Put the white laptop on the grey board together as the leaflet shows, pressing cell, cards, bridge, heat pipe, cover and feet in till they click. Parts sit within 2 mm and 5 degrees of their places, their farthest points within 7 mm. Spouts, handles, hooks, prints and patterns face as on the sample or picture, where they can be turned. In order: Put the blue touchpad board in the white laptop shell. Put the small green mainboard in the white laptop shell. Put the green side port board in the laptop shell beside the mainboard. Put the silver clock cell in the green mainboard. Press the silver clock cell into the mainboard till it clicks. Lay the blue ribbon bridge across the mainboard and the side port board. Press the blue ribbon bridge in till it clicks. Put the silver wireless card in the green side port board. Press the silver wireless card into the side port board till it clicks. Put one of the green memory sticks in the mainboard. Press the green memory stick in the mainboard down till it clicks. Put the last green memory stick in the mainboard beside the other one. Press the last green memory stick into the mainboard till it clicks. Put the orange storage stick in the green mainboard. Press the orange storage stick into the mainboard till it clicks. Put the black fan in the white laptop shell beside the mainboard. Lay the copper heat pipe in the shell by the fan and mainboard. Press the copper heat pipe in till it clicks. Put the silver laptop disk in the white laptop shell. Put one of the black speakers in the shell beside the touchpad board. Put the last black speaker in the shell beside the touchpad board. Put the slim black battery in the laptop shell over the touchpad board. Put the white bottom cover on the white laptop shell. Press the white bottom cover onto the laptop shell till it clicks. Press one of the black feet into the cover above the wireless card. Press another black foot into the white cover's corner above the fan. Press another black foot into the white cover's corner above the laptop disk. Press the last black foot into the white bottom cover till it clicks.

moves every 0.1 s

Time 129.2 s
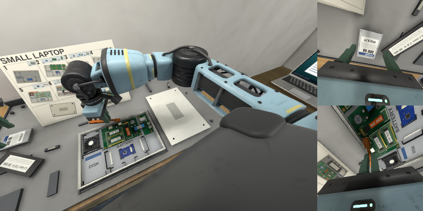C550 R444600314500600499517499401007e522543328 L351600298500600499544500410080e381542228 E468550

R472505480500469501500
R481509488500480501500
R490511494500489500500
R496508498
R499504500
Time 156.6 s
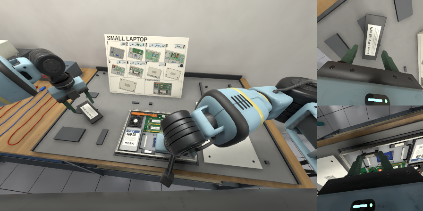C550 R512605284500599512401499511049e586550300 L411598335500600500568500573070e372545269 E499550

L494509504500490501500
L498507502500496501500
L500503501
L500501500
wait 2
R500501500
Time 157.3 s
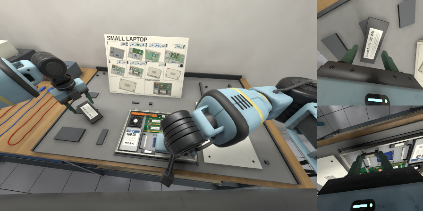C550 R512605284500599512401499511049e586550300 L410600335499600500564500577070e372546269 E499550

R499502500
R499506500
R499509500
R499511500
R500511500
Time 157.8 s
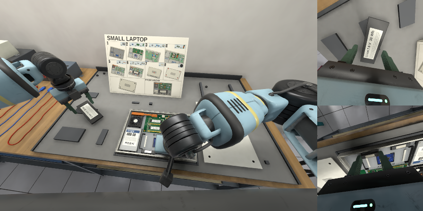C550 R512609284500599512401499511049e586552300 L410600335499600500564500577070e372546269 E499550

R500510500
R500507500
R500504500
hold
hold
R500502500 L501501501
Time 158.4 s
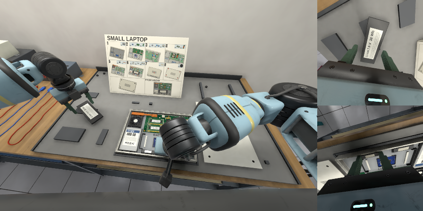C550 R512611284501599513401499511049e585554300 L410600335499600500564500577070e372546269 E499550

R500501500499500500510 L502501502500501499500
R500501500499500500505 L502502504
R501499500 L502505504
R501491500 L501511502
R500481500 L500516500
